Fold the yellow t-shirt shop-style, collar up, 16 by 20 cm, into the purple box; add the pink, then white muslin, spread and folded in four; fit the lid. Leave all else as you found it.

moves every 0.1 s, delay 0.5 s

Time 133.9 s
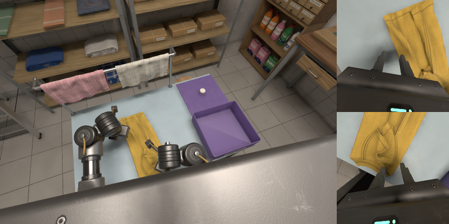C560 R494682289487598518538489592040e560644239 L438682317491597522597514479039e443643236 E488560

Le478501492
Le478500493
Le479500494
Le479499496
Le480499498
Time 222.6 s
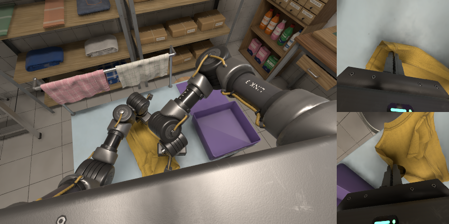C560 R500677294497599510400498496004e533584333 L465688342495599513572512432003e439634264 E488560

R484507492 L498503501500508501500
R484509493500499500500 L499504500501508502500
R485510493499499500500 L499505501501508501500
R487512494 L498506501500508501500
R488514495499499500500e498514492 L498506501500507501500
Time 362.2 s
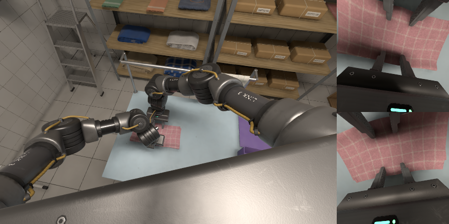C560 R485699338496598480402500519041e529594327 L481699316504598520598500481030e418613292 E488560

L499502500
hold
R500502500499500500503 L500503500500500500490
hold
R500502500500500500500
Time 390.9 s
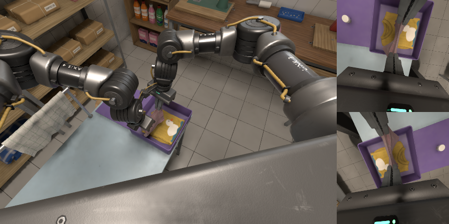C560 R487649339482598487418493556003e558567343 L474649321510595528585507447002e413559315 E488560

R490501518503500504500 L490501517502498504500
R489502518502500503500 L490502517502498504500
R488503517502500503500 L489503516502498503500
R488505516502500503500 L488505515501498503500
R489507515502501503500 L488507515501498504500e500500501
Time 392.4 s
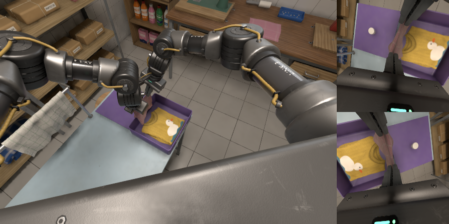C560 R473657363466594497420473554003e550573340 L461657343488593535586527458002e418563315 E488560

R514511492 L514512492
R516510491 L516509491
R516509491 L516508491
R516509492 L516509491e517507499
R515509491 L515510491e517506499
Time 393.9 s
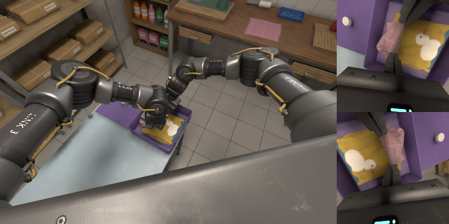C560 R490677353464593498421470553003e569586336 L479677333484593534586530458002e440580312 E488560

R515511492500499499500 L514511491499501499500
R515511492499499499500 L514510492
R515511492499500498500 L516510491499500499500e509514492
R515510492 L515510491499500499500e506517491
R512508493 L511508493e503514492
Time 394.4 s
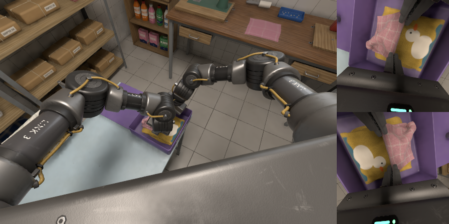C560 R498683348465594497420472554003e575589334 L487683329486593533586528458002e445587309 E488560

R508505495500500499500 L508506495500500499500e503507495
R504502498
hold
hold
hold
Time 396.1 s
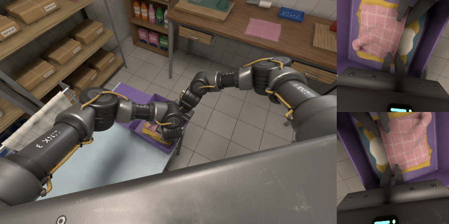C560 R508690343470595495418477553017e579591332 L496690323491595531587523455017e448595305 E488560

R502499498499499498500 L503499498
R502500499
R501500499499500499500
R502499499499500498500 L501499500499500499500
R502497499499499498500 L502498499499501497503
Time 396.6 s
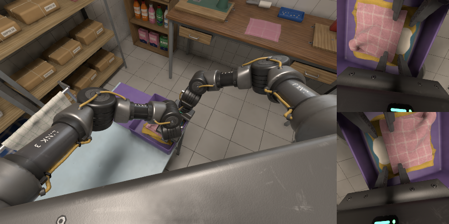C560 R509690342473596492417481553028e578590333 L498690322495596528587518454028e446595305 E488560

R502495499498499496500 L502495498498501496500
R503492498497499495500 L502493498497501495500
R502490499 L502490499
R501490499 L501489500
R500489500 L501488500
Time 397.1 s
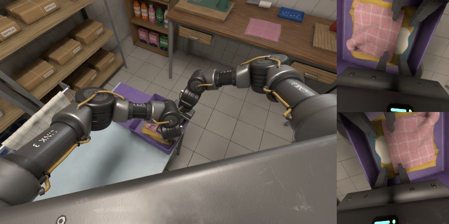C560 R510689342476597490416485552028e577590334 L499689322497596527587515453028e445595305 E488560

R501488500 L501489499
R500488500 L500488499
R500489499 L500488500
R499488499 L499488500
R500489500 L500489500e500492504
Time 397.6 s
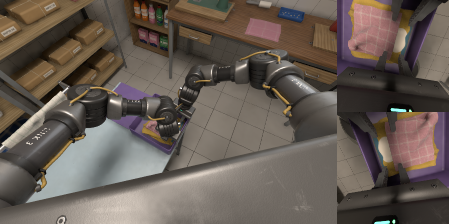C560 R511685341480597487415490552028e576586335 L500685322502597525587510452031e442592307 E488560

R500491500 L501492500e500492504
R500494500 L501494500
hold
hold
hold
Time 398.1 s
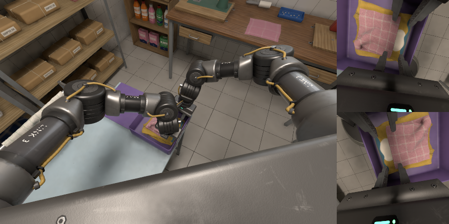C560 R511679341480597488415489552028e577583336 L499679321502597525587510452031e441589308 E488560

L492500504499501500496
L485501508499501500492
L481501511499500501500
L481501511499500501492
L482501511
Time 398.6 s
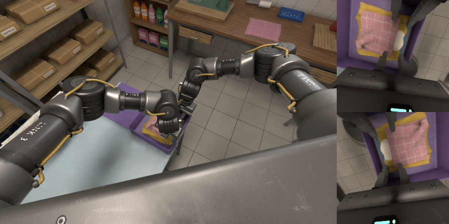C560 R511677341480597487415490552028e578582337 L500677321502597525587510452031e442588309 E488560

L481501511499500500496
L482501510498500501500
L481501510498499501497
L482501510
L482502510499500501500
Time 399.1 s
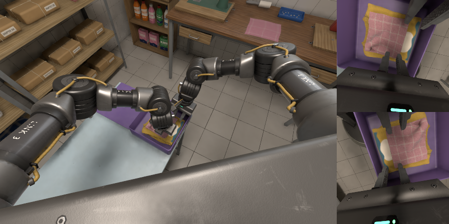C560 R511677341480597487415490552028e578582337 L491678326501597523587511452019e434586310 E488560

L487504507
L491506505
L494508503
L494508503500500500503
L494508502e497501499
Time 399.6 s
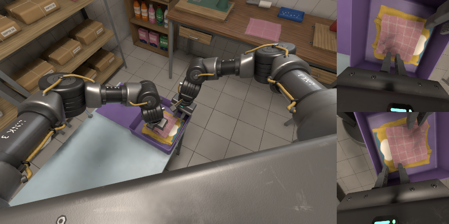C560 R511677341480597487415490552028e578582337 L482678332500598520587510452012e427585310 E488560

L494508503
L494508503501500500495
L494509502
L495508502
L494508502
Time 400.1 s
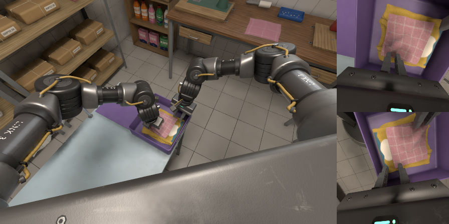C560 R511677341480597487415490552028e577582337 L478682334499598520587510451015e425586309 E488560

L494508502
L493508501
L494508500
L495509499
L496510499
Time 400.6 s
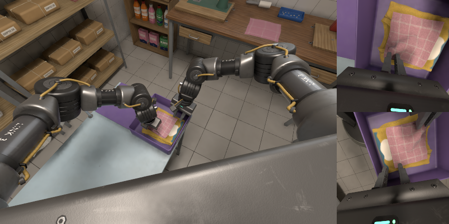C560 R511677341480597487415490552028e577582337 L476687335499598521587511451010e423588309 E488560

L497509500
L498506500
L499502500
L500497500
L501493500
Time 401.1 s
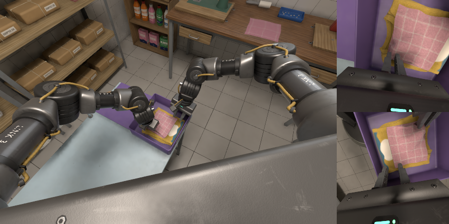C560 R511677341480597487415490552028e577582337 L473691335499598521587511451010e422591307 E488560

L501490499
L501487499
L501485499e498489505
L501485499
L501486499
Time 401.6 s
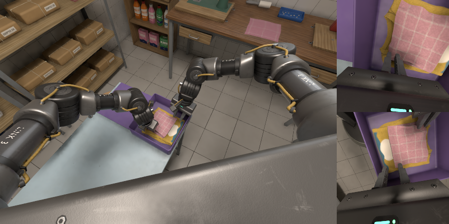C560 R511677341480597487415490552028e577582337 L472691335499598521587511452010e422591307 E488560

L501486500
L501488500
L501492499
hold
hold
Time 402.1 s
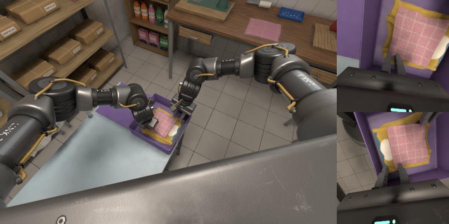C560 R511677341480597487415490552028e577582337 L473685335499598521587511452010e420587309 E488560

hold
R500491500501500501500 L500491500501501500500
R500482500501501502500 L500482501502503500506
R499470501502502504500 L500470502505505501500
R498464500503503506500e521480502 L501464501507507501507e493476507
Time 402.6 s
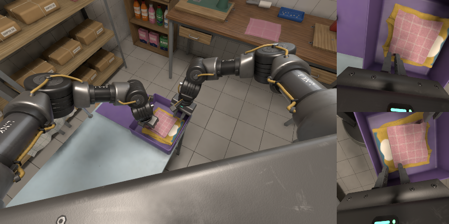C560 R511677341480597487415490552028e577582337 L473681335499598521587511452010e420585310 E488560

R498463501504504508500 L500463502509509501500e493474507
R498469501505505509503 L499469502511510502500
R500478501506505510500 L498477501512511502500
R501486501506505511500 L497484500513512502503
R503491501506505511500 L493489499513512502500
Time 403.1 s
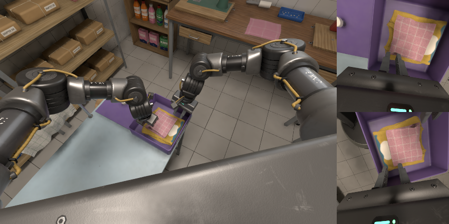C560 R511667341475596491417484554028e584577337 L473671335500596527583514447021e418578311 E488560

R504492500506505511500 L490491498513512502500
R505493499506505511500 L488492496513512501500
R507493499506505511500 L486492494513513502503
R508493499505505511500 L485493493513513502500e466500488
R510494499505505511500 L484493492513513502500e460499484
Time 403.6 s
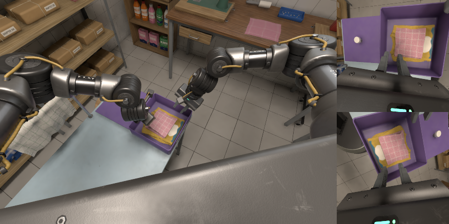C560 R511656342459591503427464558031e598575333 L472659336504589546571529436024e412572312 E488560

R509495499505504509500 L486495493511511501500e459500481
R508497499504504507500 L488496493509509501500e463502481
R506496499503503507500 L490496494507507500500e469503482
R507497499503503506500 L490496494507507500503e475504484
R508497499503503506500 L489496495507508501500e480507485
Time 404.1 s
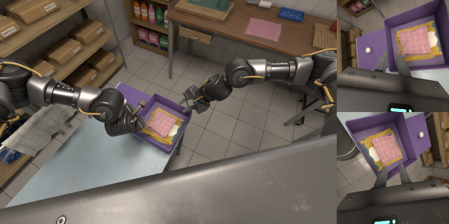C560 R514653342443581516440446560031e614579323 L465656333514577563555547431027e397572307 E488560

R508497499504503506500 L488495495508508501500
R509498499504503507503 L487495495508508501500
R511498498504504508500 L483495494511510501500e475527469
R513496498505505510500 L480495492513512501500e467530457
R514496497505505510500 L476495489514513502500e463524451
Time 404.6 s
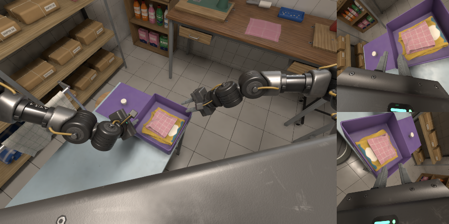C560 R518651341436573524450436559031e623581314 L459654329521569570545557431030e383574299 E488560

R515496497506505510500 L476495487514513502504e464514451
R517496497506506511500 L475496486514513502500e465508449
R518497498506506511500 L475497486513513502500e467503448
R519497498506506511500 L475497485513514502500e469498449
R518497498506505510500 L475497485512513502500e474495453
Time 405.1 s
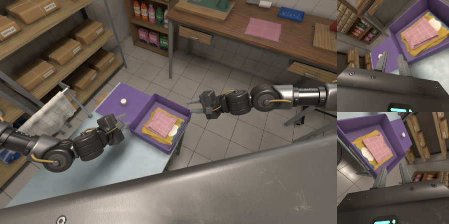C560 R524649340428561534465426557034e631583303 L450652325533557576531569435030e369584283 E488560

R514497497505504508500 L480498488509510502500e482494465
R510498498503503506500 L486499492506507501500e489495476
L494500496503504500500
R502501501
hold
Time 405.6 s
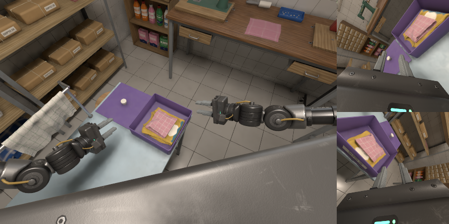C560 R533648339423543547484416551034e638584292 L437650318548541577514584447034e353585258 E488560

R500500500
R500499499501500500500 L499500500
hold
R500500500
B500500502
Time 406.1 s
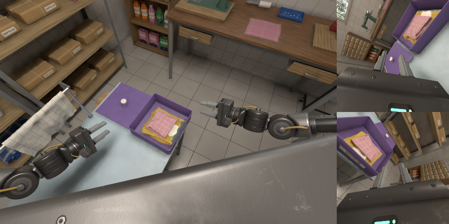C560 R536648339422538550490414549034e639585289 L433650316553537576510587451034e350584251 E488560

B500500509
B500500521
B500500533
R498499500 B500500543
L498500499 B500500552
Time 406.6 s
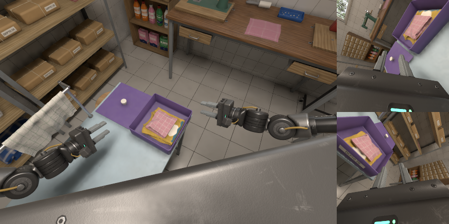C560 R536647339422537550490413549034e639585290 L433650316553537576510586451034e350584252 E488560

B500500560
R499500500 B500500568
B500500573
B500500577
L499500499 B500500581
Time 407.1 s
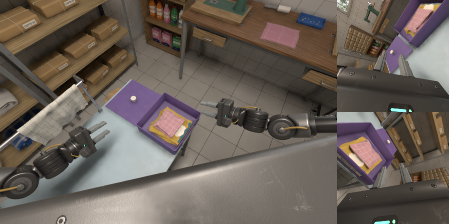C560 R536647339422537550490413549034e639585290 L433650316553537576510586451034e350584251 E488560

B500500582
B500500582
B500500578
B500500575
B500500570
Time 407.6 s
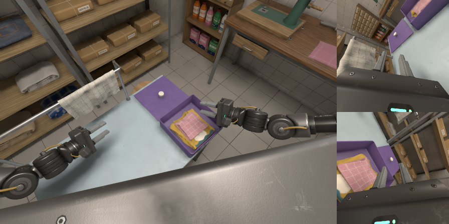C560 R535647339422537550490413549034e639585290 L433650316553537576510586451034e350584251 E488560

B500500564
B500500556
L501499500 B500500548
B500500538
R501500500 B500500527
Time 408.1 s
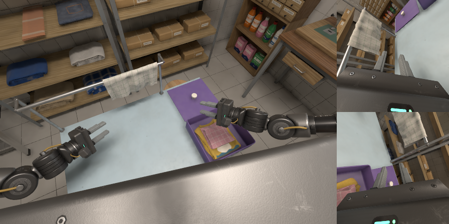C560 R535647339422537550490413549034e639585290 L433650315553537576510586451034e350584251 E488560

R502500500 L501500501 B500500516
R503500499 L502500501
R502500499
hold
hold
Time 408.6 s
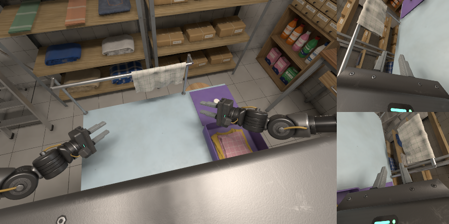C560 R535647339422537550490413549034e639585290 L433650316553537576510586451034e350584251 E488560

hold
R500500500503500499500 L499501500503500502500
R502500501507499498500 L500503501506500504500e502510494
R503500501512499497500 L500504501509500507500
R504499502515498496500 L500505501512500509500e506521488
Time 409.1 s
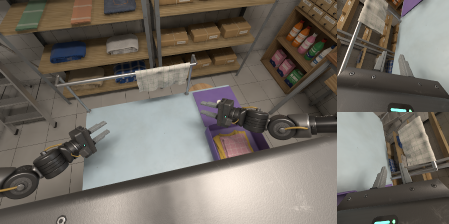C560 R536647339422537550490413549034e639585289 L433650316553537576510586451034e350584251 E488560

R504499502516498495500 L500505502514500510500e507523487
R504499503517498495500 L500505502514500510500e508522490
R503499503517498495500 L500504503513500510500e509518497
R502500503517499495500 L501505503513500510500
R502500503516499495500 L501504504514500510500
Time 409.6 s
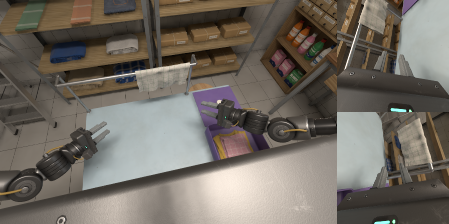C560 R537647339422533554486408535034e639587288 L433651316550533580502592461034e352589249 E488560

R503500503516498495500 L502504503514500510500
R503498504517498495500 L501503503513500510500
R502499504517498496500 L502503503513500510500
R501499504517498496500 L502503504514500510500
R501499504517498495500 L503503505514500510500
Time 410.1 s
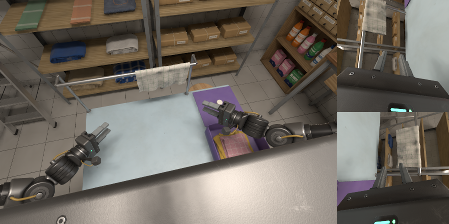C560 R538647341423523560476403507034e638591287 L433654318546521586485598484034e356599246 E488560

R501499504517499495500 L503502505513500510500
R501499505517499496500 L503502505513500509500e513512506
R501499505516498496500 L504502505513501509500
R501499505517498495500 L504502506514500510500e514514501
R501500506517498495500 L504503507513500510500e513516496
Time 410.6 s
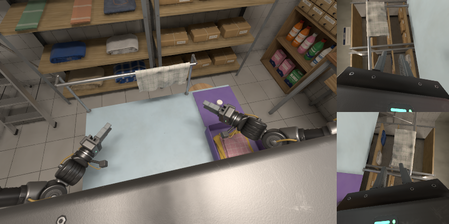C560 R539646343422511562468408477034e636595286 L434655320544508590468594508034e362607247 E488560

R501500506516498495500 L505503507513500510500e514515497
R500500506516498495500 L505502508513500510500e514514499
R500500507517499495500 L506501509514500510500e515514499
R500500508517499495500 L507502510513500510500e516514501
R499500510517498495500 L508501511513500510500
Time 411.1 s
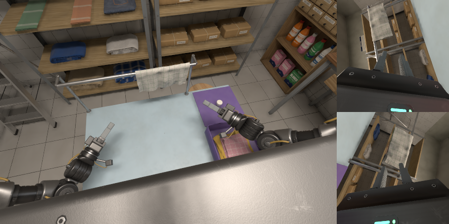C560 R540646345421499561462422451034e633599286 L436657323544494590453583529034e369614248 E488560

R498500510516498496500 L509501512513500510500
R499501511516498496500 L510501514513500510500e520513505
R498501513517498495500 L512501517514500510500e523514507
R497501516517498495500 L514501519513500510500e526513511
R496502519516499495500 L517501523513500509500
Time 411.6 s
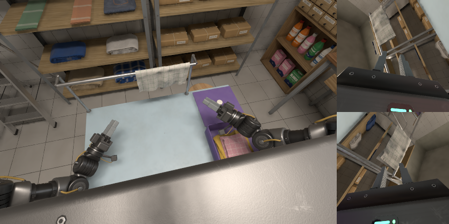C560 R540646349418489557458443429034e629603289 L440657327547481586439564547034e377621248 E488560

R496503522514499496500 L518500526511500508500
R495504522510499497500 L520500528509500507500
R495503522507499498500 L520499529506500505500
R492503522504500499500 L520498529503500503500
R489503521502500499500 L518497528501500501500
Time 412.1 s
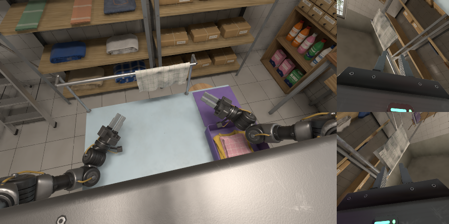C560 R539647357415480550457470415034e622608293 L446658336551470580430540559034e389627253 E488560

R480503519 L518493527
R474502516 L517491525500500500500
R476501511 L514490520
R484501507 L509493513
R492501503 L504496506
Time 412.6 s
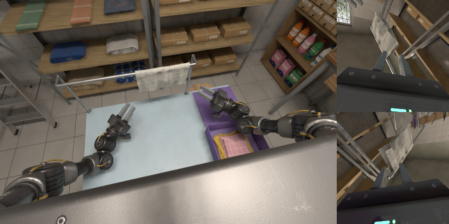C560 R535649368414478546457481411034e612613298 L456657351554466577428529563034e405630263 E488560

hold
hold
hold
hold
R499499502 L500500502
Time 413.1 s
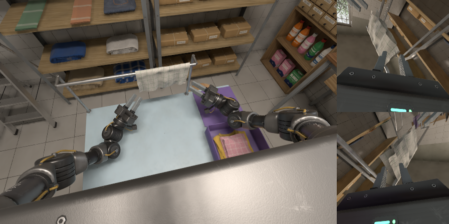C560 R526649373414478546457482411034e604616302 L462654359554466577428529563034e410629268 E488560

R498499503 L499500503
R496499505 L500499506
R495500507 L500499508
R494499508 L501498509
R493499507 L501499508
R492498505 L502498507
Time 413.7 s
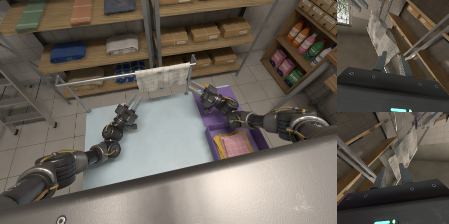C560 R525649373414478546457482411034e604616302 L462654360554466577428529563034e411629269 E488560

R492498504 L504497506
R491497501 L505497505
R491498499 L507497503
R491497498 L507496502
R491497498 L508495501
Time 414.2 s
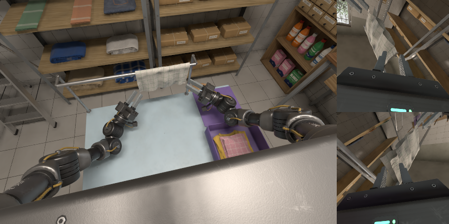C560 R523649377414478546457481411034e601616304 L463653364554466577428529563034e414629271 E488560

R491497498 L508495502
R491498498 L508496503
R492497501 L507496505
R492497503 L505497506
R494498504 L504497505
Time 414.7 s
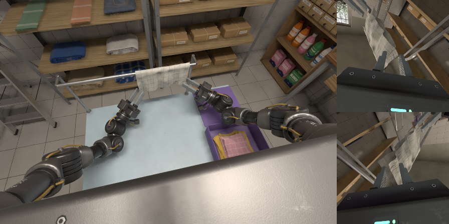C560 R518648377414478546457482412034e600616305 L466651366554466577428529563034e415628272 E488560

L502499504
R499500501 L501499502
hold
hold
hold
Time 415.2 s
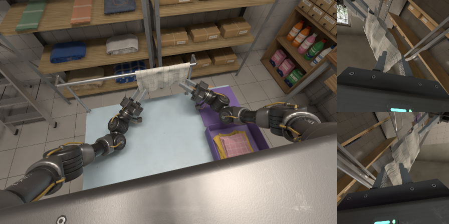C560 R514647377414478546457482411034e598615306 L469649368554466577428529563034e416627274 E488560

hold
hold
hold
hold
R500500500501500500492 L500500499500500500492
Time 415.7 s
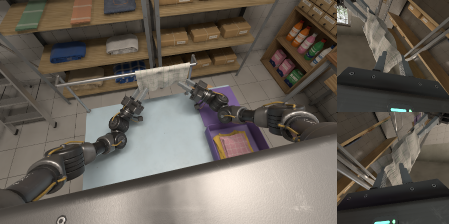C560 R513647378414478546457482411034e598615307 L469649369554466577428529563034e417627275 E488560

R500499500501500500483 L501500499500500500484
R499499499
R499499499500500500483 L501499499500500500491
L501499499
R500500499500500500495 L501499499500500500495
L501499499
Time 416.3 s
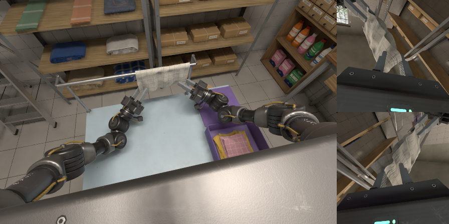C560 R513647378414478546457482411033e597616307 L469649369554466577428529563024e417627274 E488560

R500500498 L501499499
L501500499
hold
hold
hold
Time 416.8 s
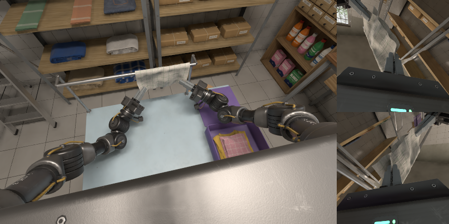C560 R513646377414478546457482411002e598616307 L470649368554466577428529563002e416627274 E488560

hold
hold
hold
hold
hold
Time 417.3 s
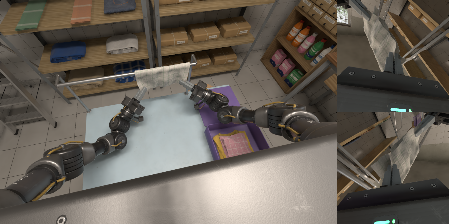C560 R513646377414478546457482411002e598616306 L470649368554466577428529563002e416627274 E488560

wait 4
R500500500498500502500 L500499499499500498500
R500500500496499503500e498500501 L500499499498501496500
R500499499493499505500 L500499498496501494500
R501498498491499506500 L500499497495502492500
R501500497490498507500 L500498497495502491500
R502499497490498507500 L500498496495502491500
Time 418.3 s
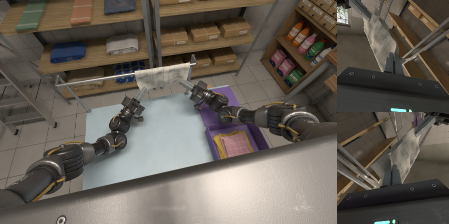C560 R513646377414478546457482411002e598616306 L470649368554466577428529563002e416627274 E488560

R501499497490498507500 L500498496495502491500
R501499496490499507500 L500498495495502491500
R501499495490499507500 L500498495494502491500
R502499494490498507500 L500498495494502492500
R502499494490498506500 L501498494494502492500
